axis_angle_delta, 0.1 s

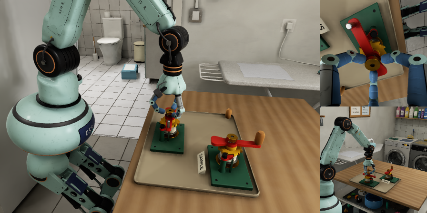R 394 -83 97, -1 2 -100, -62 78 2, 34, tips 0 -25 133, 22 12 133, -22 13 133. Base. Camera 437 -735 479, -10 87 -48, 99 13 2

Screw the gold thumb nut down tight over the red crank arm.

position: -0.1 0.0 0.0; rotation: 0.02 -0.02 1.00 19.5; gripper: 2.5; thumb: 0.0 0.3 0.0; index: -0.4 -0.2 0.0; middle: 0.4 -0.2 0.0
base: 0.0 0.0 0.0
